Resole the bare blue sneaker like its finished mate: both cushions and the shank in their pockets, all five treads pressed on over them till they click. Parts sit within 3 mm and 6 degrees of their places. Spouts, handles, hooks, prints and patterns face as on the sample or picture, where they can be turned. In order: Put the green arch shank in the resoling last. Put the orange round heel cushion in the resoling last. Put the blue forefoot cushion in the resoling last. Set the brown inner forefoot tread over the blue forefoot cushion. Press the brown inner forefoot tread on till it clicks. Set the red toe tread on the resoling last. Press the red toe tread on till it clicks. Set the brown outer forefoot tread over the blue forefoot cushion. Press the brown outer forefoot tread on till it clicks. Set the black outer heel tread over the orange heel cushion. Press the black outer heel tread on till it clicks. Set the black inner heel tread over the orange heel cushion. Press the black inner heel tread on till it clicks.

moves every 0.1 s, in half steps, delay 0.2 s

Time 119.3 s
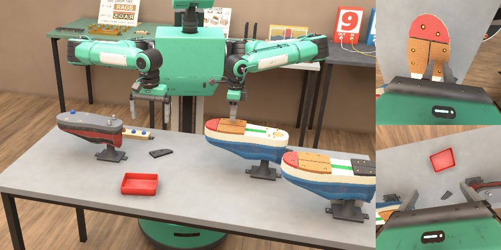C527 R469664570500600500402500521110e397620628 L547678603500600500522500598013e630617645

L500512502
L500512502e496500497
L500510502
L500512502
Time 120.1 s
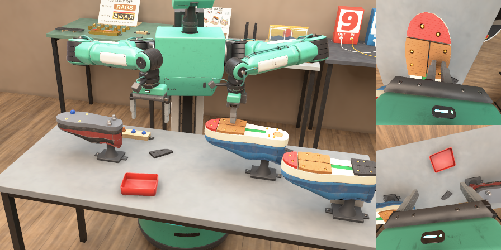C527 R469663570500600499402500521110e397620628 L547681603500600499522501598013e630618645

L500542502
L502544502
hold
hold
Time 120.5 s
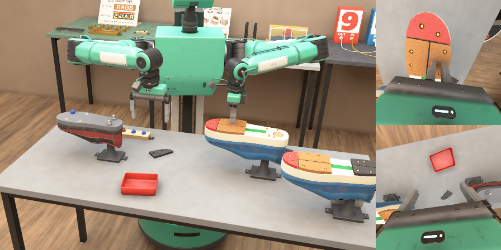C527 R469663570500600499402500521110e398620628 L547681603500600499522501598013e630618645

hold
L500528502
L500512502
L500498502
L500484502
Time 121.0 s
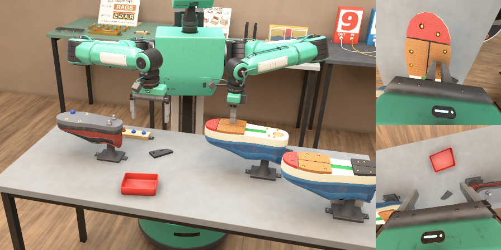C527 R469664570500600500402500521110e398620628 L547681603500600500522500598013e630618645

L500472502e497482504
R499496506500500500500 L497464506
L484456509500496500500
L466454510500492500500
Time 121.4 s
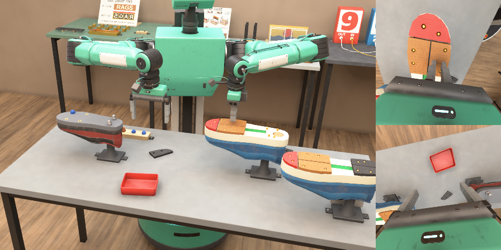C527 R469664570500600500402500521110e397620628 L546677603500600500522500597013e629615646

L432462518500486500500
L400480526500480498540e422464459
L384502531498474498540
L382516533498470500540
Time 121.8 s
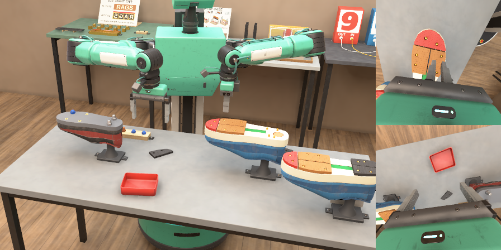C527 R469664570500600500402500521110e397620628 L533670607500600500512500599021e619609641

L386528532500468502523e401490455
L389534530500468502500e397492461
L391542531500468500500e395498462
L395550531500466500500e394508466
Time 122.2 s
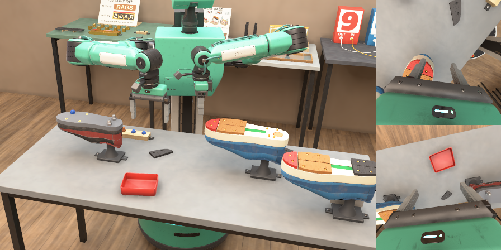C527 R469664570500600500402500521110e397620628 L508675613500600500489500599066e598605632

L399560528498466502500e398516471
L408570526498468502500e401524475
L421582522500470502500e409536477
L431594520500472502500e417546478
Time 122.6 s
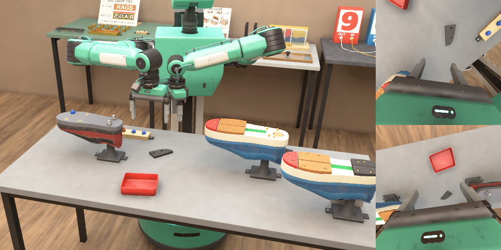C527 R469664570500600500402500521110e397620628 L486688619501600500465500594066e575607625

L448606515498474502500e428554481
L466606510498478502500e444558484
L482590507500486502500e464552487
L493568505500494502500
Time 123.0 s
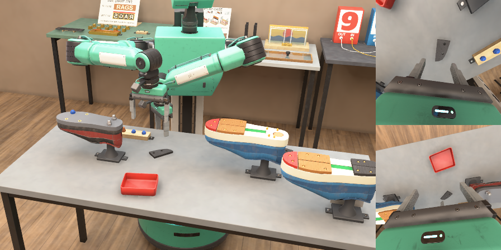C527 R469664570500600500402500521110e397620628 L473710622501600500448500585066e559617622

L499544504
L502526502
L502512500
L502504500
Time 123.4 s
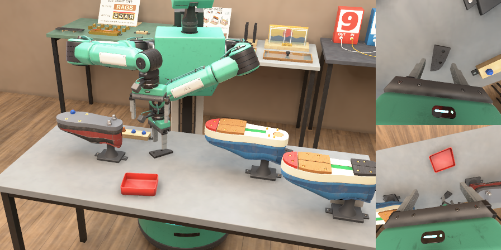C527 R469664570500600500402500521110e397620628 L472721623500600500445500584066e555624620

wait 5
L504500503
hold
hold
hold
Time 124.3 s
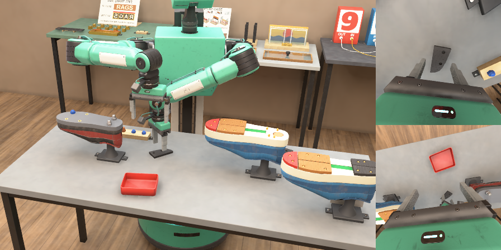C527 R469664570500600500402500521110e397620628 L472722623500600500445500584066e555624620

L500508502
L495518503
L495526503
L497528504
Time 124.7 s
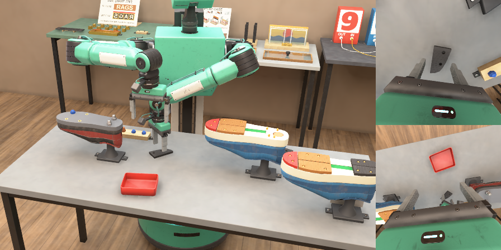C527 R469664570500600500402500521110e397620628 L472724623500600500445500584066e555626620

L500524502
L500518502e490508500
L502510502e494502501
Le498506500
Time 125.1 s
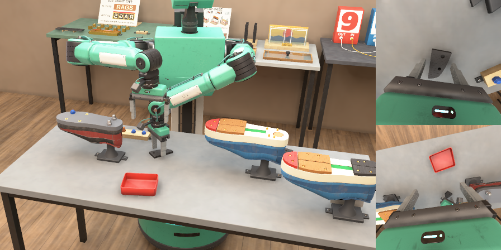C527 R469664570500600500402500521110e397620628 L471729623500600500445500584066e552629619

hold
hold
L502500502500500500477
hold
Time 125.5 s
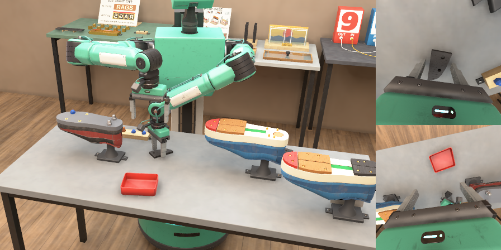C527 R469664570500600500402500521110e397620628 L471730623500600500445500584066e552629620

hold
L502498500500500500496
hold
hold
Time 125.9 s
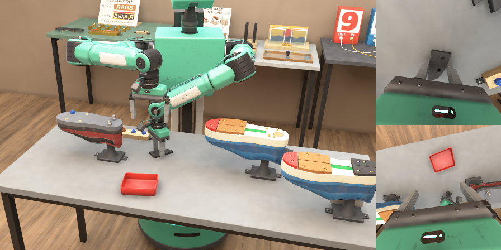C527 R469664570500600500402500521110e397620628 L471730623500600500445500584044e552629619

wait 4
L502486502500500500494
L502470502
L502450502500502500500
L502432500500506500500
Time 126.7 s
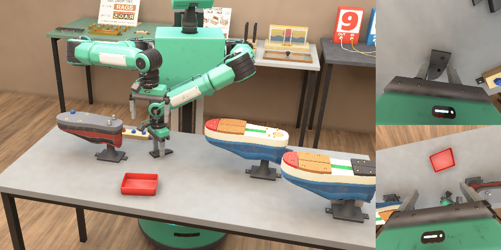C527 R469664570500600500402500521110e397620628 L471728623500600500445500584044e553628620

L508404499500510500500e527450509
L517382497500512500500e534434514
L532376494500514500500e552438516
L547380490500518500500e566448516
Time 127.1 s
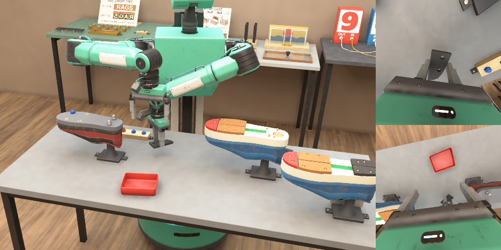C527 R469664570500600500402500521110e397620628 L472711623500600500450500587043e559617622

L564392483500520500500e580456517
L581402480500520500500e590466519
L594416477502522500500e600476523
L604430475502522498500e605484526
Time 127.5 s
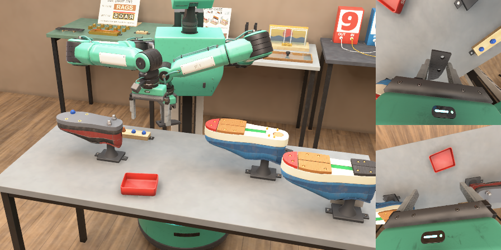C527 R469664570500600500402500521110e397620628 L483687619500600500462500593043e576606626

L611442470500522498500e607494528
L616454469500524500500e606504532
L620464469500524500500e607510538
L622470470500524500500e604518542
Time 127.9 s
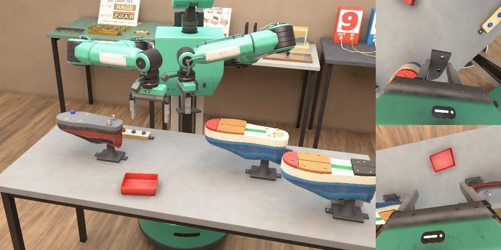C527 R469664570500600500402500521110e397620628 L506673613500600500478500598043e599604633

L622478470500522498500e594524542
L622482468500522498500e588526543
L622486466500522498500e581528546
L622490466500520500500e575530546
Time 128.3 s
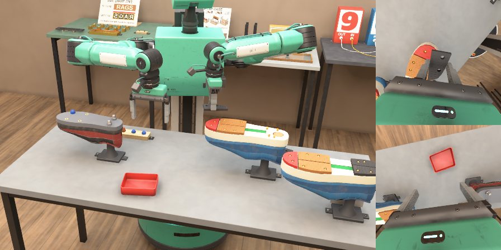C527 R469664570500600500402500521110e397620628 L532667606500600500496500600043e621608643

L624494468500520500500e569532547
L624498468500518498500e561530546
L622508468500516498500e553532542
L614518468500514500500e546534539
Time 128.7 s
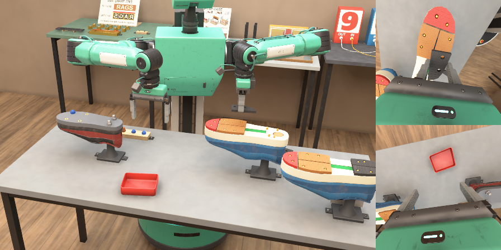C527 R469664570500600500402500521110e397620628 L559665598499600500511500599043e637614654

L592532476498510500500e533532529
L562540485498506498500
L530538491
L511532498
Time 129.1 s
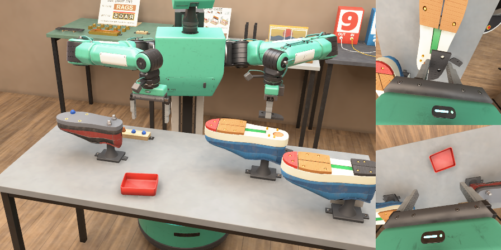C527 R470664570500600500402500521110e397620628 L582671592500600500520500598043e645621661

L500520500
L498510502
hold
L497500504
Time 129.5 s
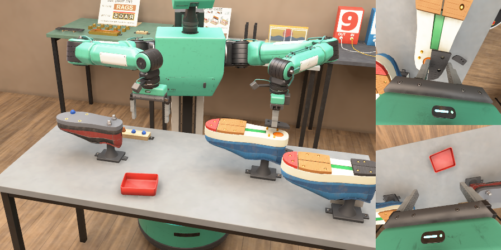C527 R469664570500600500402500521110e397620628 L585677591500600500521500598043e646624661

hold
hold
hold
hold
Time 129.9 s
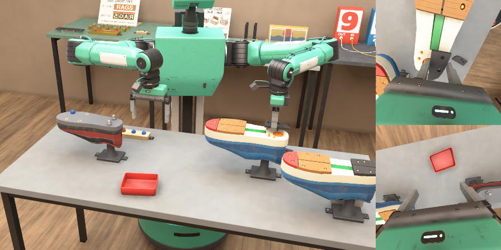C527 R469664570500600500402500521110e397620628 L585678591500600500521500598043e646624661

L498496502
L496496501
L496496501500502500500
hold
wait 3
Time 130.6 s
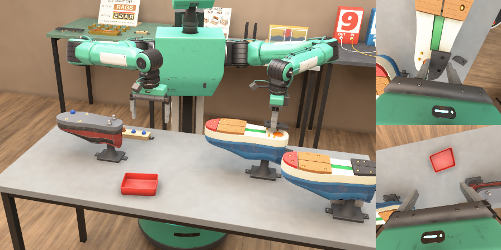C527 R469664570500600500402500521110e397620628 L584677591500600500521500598043e646624661

hold
L500502502
L500504502500498500500
L500506502
L500506502
L499508504
L497510504
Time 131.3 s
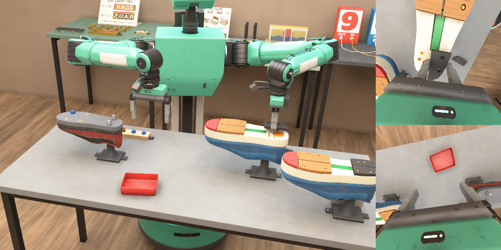C527 R469664570500600500402500521110e397620628 L584679591500600500521500598044e646624661

L498508502
L498506502
L500506502
L500504502
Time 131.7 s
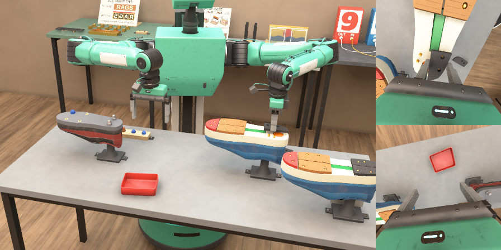C527 R469664570500600500402500521110e397620628 L584681591500600500521500598045e646625661

hold
L499498504500500500504
hold
hold
hold
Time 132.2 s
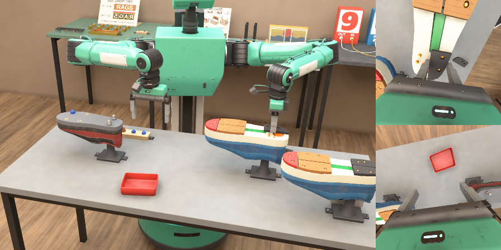C527 R469664570500600500402500521110e397620628 L584682591500600500521500598045e647626661

hold
L498498502500500500510
L498498502500500500509
hold
L500498502
hold
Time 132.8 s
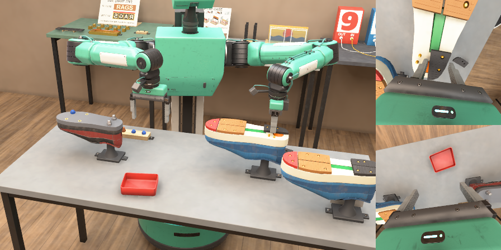C527 R469664570500600500402500521110e397620628 L584682591500600500521500598054e646626661

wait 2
L498488502
L498480502500500500460
L498482502500500500460
L498488502500500500460
L498494502500500500480
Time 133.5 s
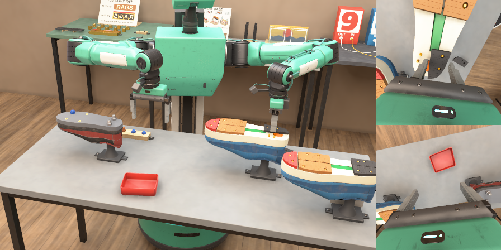C527 R469664570500600500402500521110e397620628 L584680591500600500521500598043e646625661

L498500502
L497504504e498498498
L497506504e498498498
L498506502e497500495
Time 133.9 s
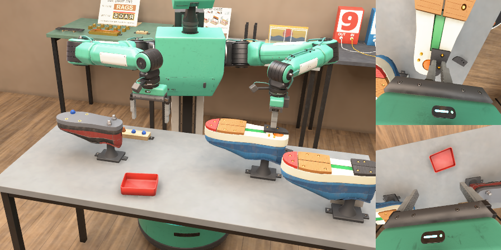C527 R469664570500600500402500521110e397620628 L584679591500600500521500598013e646625661

L500510502
L500512502
L500516502
L499526504500500500500
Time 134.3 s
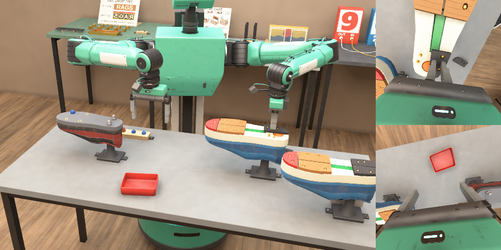C527 R469664570500600500402500521110e397620628 L584681591500600500521500598013e646625661

L499534504
L500540502
L500546502
hold
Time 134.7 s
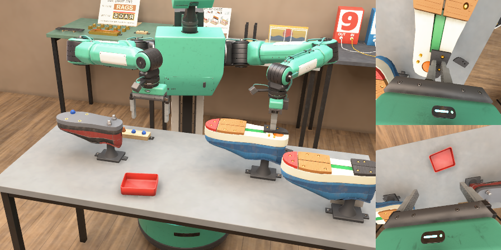C527 R469664570500600500402500521110e397620628 L584681591500600499521501598013e646625660

hold
hold
hold
L499528504
L500512502
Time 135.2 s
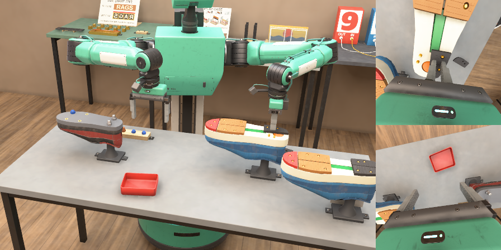C527 R469664570500600500402500521110e398620628 L584681591500600499521501598013e646626660

L500496502
L500482502e496486499
L499470504
L499464508
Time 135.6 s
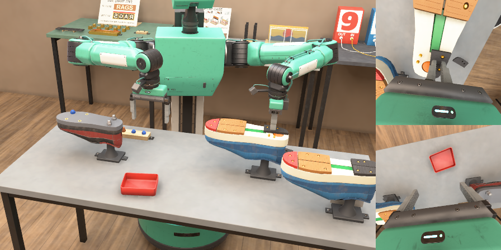C527 R469664569500600500402500521110e397620628 L584681591500600500521500598013e646625660

L506454513498492500500
L516450523500484500500
L537470554500468500500
L556498582500454500540
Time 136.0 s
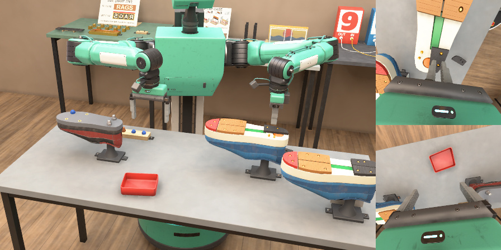C527 R469664570500600500402500521110e397620628 L585673592500600500517500599013e647622663

L564528591500444500540
L561550589500436500540e548538590
L554570579502432500525
L544582567502434500500
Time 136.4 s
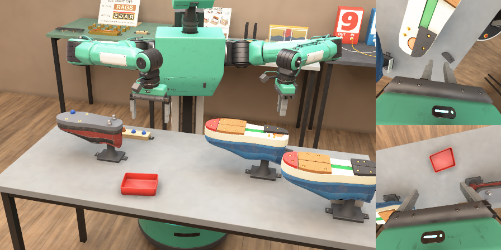C527 R470663570500600500402500521110e397620628 L597674609500600499481501598049e659629682

L536596556500436498500
L528606546500436498500
L520612534500442500500
L514612523500454500500
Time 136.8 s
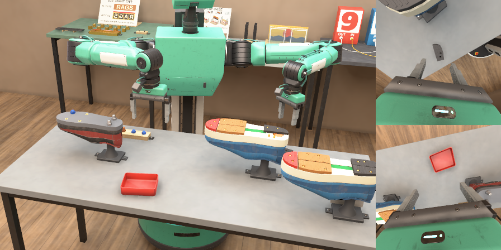C527 R469664570500600500402500521110e397620628 L607694622500600500437500577063e664639697

L506594513500470500500
L501566506500484500500e496504487
L500540502e496494487
L500524502e498498489
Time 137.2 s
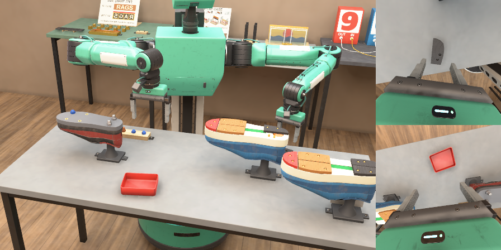C527 R470664570500600500402500521110e397620628 L610716626500600500416500555063e665643699

L498512502
hold
L498500502
hold
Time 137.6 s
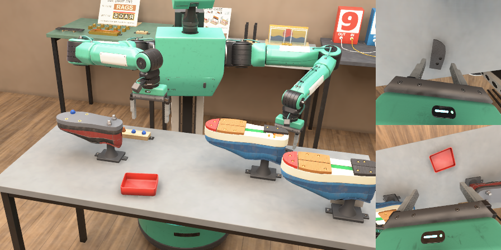C527 R469664570500600500402500521110e397620628 L610721626500600500416500554063e665643698

hold
hold
L500508500
L500520498500502500500
L499528496
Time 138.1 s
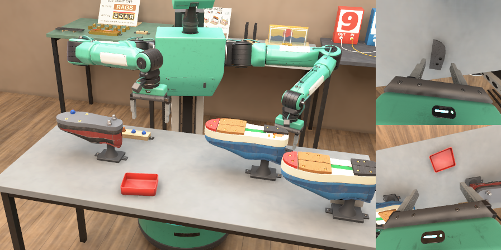C527 R469664570500600500402500521110e397620628 L610722626500600500416500554063e665643698

L499528496
L498526500
L500520502
L499512504
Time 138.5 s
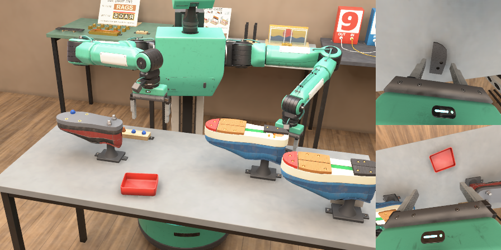C527 R469664570500600500402500521110e397620628 L610728625500600500416500555063e664644695

hold
hold
L498498502500500498476
hold
